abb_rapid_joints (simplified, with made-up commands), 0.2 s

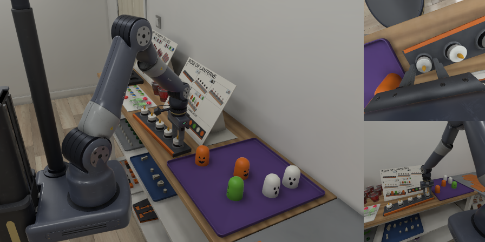R joints -35 39 95 0 47 25, 411 247 51, 0 0 -100, -18 98 0, 47. Torso joints 518. Base. Camera 108 -792 738, 26 84 -48, 96 -28 2
MoveAbsJ [-35.1,38.5,94.7,-0.1,46.7,25.0], v10, fine, tool0;
g_MoveTo 47.0;
Set_torso [518.0];
Set_base [0.0,0.0,0.0];

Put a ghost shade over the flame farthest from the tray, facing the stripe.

MoveAbsJ [-34.9,36.4,94.3,-0.1,49.2,24.8], v50, fine, tool0;
Set_base [0.0,-0.1,0.0];
